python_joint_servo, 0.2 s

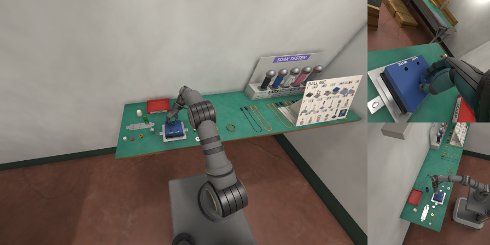R joints -10 52 -11 68 44 80 -121, 515 122 850, -6 -2 -100, -31 95 0, 21, tips 13 22 105, 20 56 106, 6 56 105. Torso joints 503. Base. Camera 15 145 1470, 62 -12 -78, -18 -98 0
arm.servo_j([-0.169, 0.905, -0.192, 1.193, 0.768, 1.400, -2.104])
arm.gripper.move(0.021)
arm.move_thumb(0.013, 0.022, 0.105)
arm.move_index(0.020, 0.056, 0.106)
arm.move_middle(0.006, 0.056, 0.105)
torso.move(0.503)
base.move(0.000, 0.000, 0.000)

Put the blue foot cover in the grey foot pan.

arm.servo_j([-0.165, 0.932, -0.186, 1.185, 0.771, 1.390, -2.111])
arm.gripper.move(0.006)
arm.move_thumb(0.014, 0.033, 0.102)
arm.move_index(0.019, 0.050, 0.104)
arm.move_middle(0.006, 0.053, 0.104)
